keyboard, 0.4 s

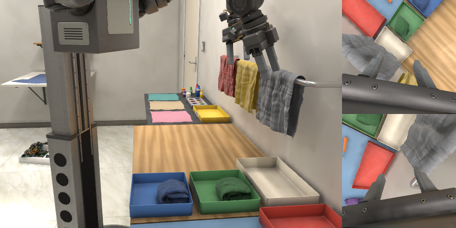R 285 106 817, 40 91 -1, 58 -25 77, 65. L 241 91 1032, 4 94 -34, -53 31 79, 66. Base. Camera 537, 0 28 96, 100 -1 0

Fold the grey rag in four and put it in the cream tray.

R> d16 r16 w12 i4 e11 j2 L> d23 r10 w4 i2 q17 j1
